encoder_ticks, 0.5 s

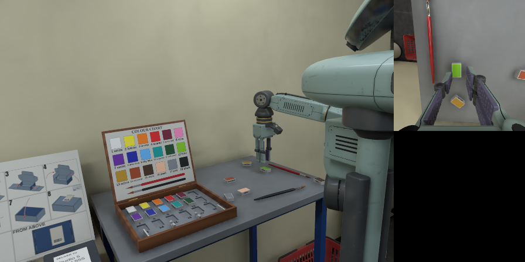R joints 62 102 -77 91 103 -102 21, 738 -134 64, 0 1 -100, -20 98 1, 30. Torso joints 575. Base. Camera -176 548 422, 90 -38 -20, -40 -92 -6
2749,3211,1166,3082,3221,888,2284,30,575,0,0,2048

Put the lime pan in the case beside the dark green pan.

2755,3206,1152,3086,3210,902,2271,30,576,0,0,2048
